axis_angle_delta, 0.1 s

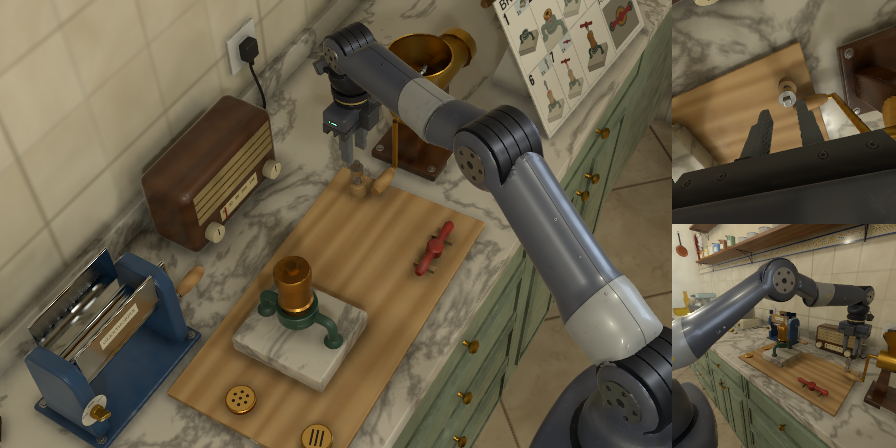R 677 -218 130, 0 1 -100, -3 -100 -1, 31. Base. Camera 15 715 1296, 39 -51 -77, -83 -56 -5

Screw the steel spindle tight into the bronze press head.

position: 0.2 -0.4 -0.8; rotation: 0.00 -0.05 1.00 1.9
base: 0.0 0.0 0.0
